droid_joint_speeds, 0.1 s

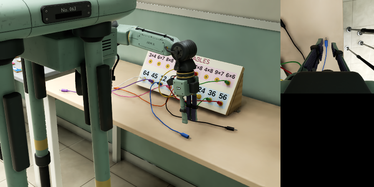R joints -44 99 82 137 -103 -78 3, 509 -188 92, -2 -19 -98, -99 13 0, 26. Torso joints 614. Base. Camera -414 -697 636, 72 57 -40, 63 -77 3

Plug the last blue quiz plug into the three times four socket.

[0.00, 0.00, 0.00, 0.00, 0.00, 0.00, 0.00, 0.78, 0.000, 0.030, 0.082, -0.01]
